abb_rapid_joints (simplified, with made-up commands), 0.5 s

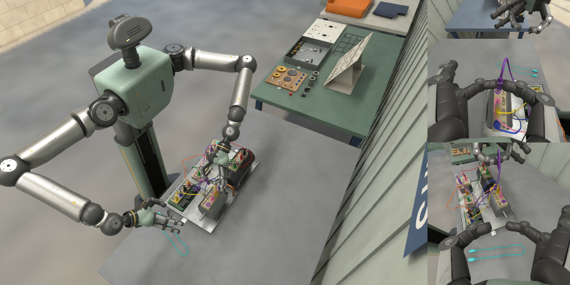R joints 38 99 -65 116 -19 39 141, 432 -320 251, 30 81 -51, 94 -34 2, 22, tips 0 -21 129, 23 103 129, 0 19 131, -23 101 131. L joints 88 29 -104 104 -21 8 163, 507 -142 268, 3 -84 -55, -100 2 -8, 4, tips 0 14 128, 23 -78 145, 0 -8 130, -23 -84 143. Torso joints 816. Base. Camera 905 -640 1247, -38 54 -75, 84 55 -4
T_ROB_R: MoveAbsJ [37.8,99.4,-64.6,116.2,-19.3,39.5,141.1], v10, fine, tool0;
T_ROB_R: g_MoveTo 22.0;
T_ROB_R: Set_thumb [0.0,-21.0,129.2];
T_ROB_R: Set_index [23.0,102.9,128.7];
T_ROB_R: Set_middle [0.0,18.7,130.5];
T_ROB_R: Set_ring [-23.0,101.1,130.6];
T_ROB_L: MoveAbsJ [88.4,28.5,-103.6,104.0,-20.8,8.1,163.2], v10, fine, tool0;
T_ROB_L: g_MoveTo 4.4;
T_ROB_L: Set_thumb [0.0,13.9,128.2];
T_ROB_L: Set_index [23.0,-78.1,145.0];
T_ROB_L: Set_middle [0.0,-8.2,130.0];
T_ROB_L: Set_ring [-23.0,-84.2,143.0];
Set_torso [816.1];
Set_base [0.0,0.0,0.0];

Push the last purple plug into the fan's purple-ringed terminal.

T_ROB_R: MoveAbsJ [37.5,99.1,-64.9,116.0,-19.0,39.3,140.7], v10, fine, tool0;
T_ROB_R: g_MoveTo 21.8;
T_ROB_R: Set_thumb [0.0,-20.7,128.8];
T_ROB_R: Set_index [23.0,103.1,128.5];
T_ROB_R: Set_middle [0.0,18.8,130.4];
T_ROB_R: Set_ring [-23.0,103.7,128.0];
T_ROB_L: MoveAbsJ [75.1,20.2,-106.2,89.6,-12.4,9.6,155.0], v300, fine, tool0;
T_ROB_L: g_MoveTo 0.0;
T_ROB_L: Set_thumb [0.0,2.5,120.8];
T_ROB_L: Set_index [23.0,-77.5,145.1];
T_ROB_L: Set_middle [0.0,10.8,117.0];
T_ROB_L: Set_ring [-23.0,-89.5,139.2];
Set_torso [821.2];
